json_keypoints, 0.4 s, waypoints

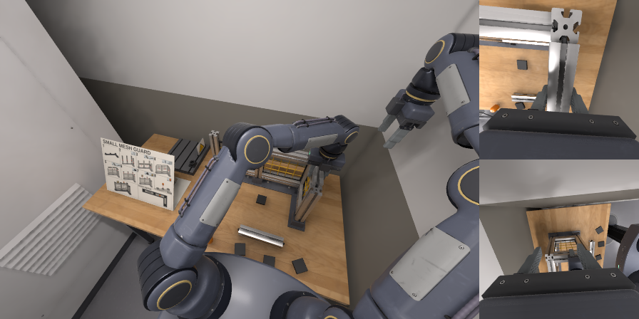R 567 -281 491, 0 0 -100, -100 0 0, 70. L 520 -142 291, 0 0 -100, -1 -100 0, 40. Base. Camera 49 22 838, 63 20 -75, 31 -95 0
{"right": {"points": [566.8, -281.7, 610.6, 612.0, -281.2, 490.7, 521.9, -281.3, 490.6]}, "left": {"points": [520.2, -141.3, 411.3, 519.8, -171.6, 291.4, 520.4, -111.9, 291.1]}, "base": [0.0, 0.0, 0.000]}

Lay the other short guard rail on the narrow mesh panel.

{"right": {"points": [566.8, -281.2, 610.7, 612.0, -281.0, 490.8, 521.9, -281.1, 490.6]}, "left": {"points": [520.3, -141.3, 395.7, 520.2, -152.6, 275.7, 520.4, -131.2, 275.6]}, "base": [-0.1, 0.1, 0.000]}
